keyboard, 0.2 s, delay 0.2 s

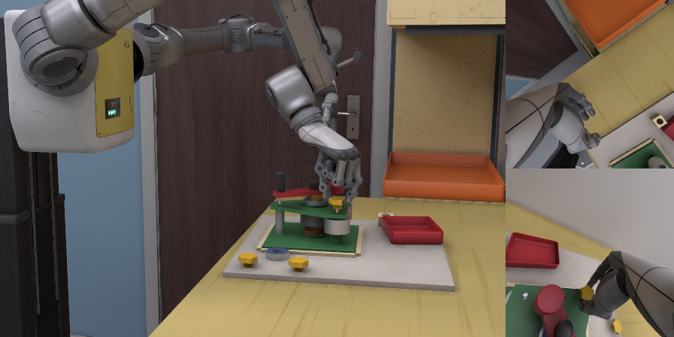R 166 295 1323, 1 100 -1, 78 -2 -62, 15, tips 15 28 135, 16 71 135, 7 48 68, -11 47 60. L 178 222 1681, -13 70 -70, -13 -71 -69, 34, tips 15 -26 134, 26 -76 136, 7 -75 135, -11 -43 72. Base. Camera 411, 0 18 98, 100 0 0

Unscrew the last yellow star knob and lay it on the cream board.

R> d1 q11 x15 thumb 0 -1 0
